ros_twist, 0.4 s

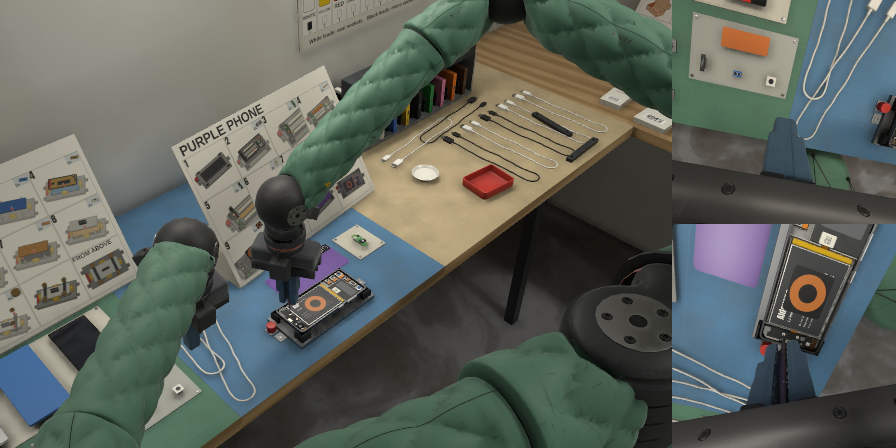R 665 241 79, 0 0 -100, -82 -57 0, 9. L 633 450 142, 15 1 -99, 7 -100 0, 0. Base. Camera -92 758 994, 59 -49 -64, -64 -77 0

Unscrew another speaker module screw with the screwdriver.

right_twist: {linear: {x: -0.001, y: -0.001, z: -0.009}, angular: {x: 0.00, y: -0.01, z: 0.50}}
right_gripper: {position: 0.000}
left_twist: {linear: {x: 0.000, y: 0.000, z: 0.000}, angular: {x: 0.00, y: 0.00, z: 0.00}}
left_gripper: {position: 0.000}
cmd_vel: {linear: {x: 0.000, y: 0.000}, angular: {z: 0.000}}
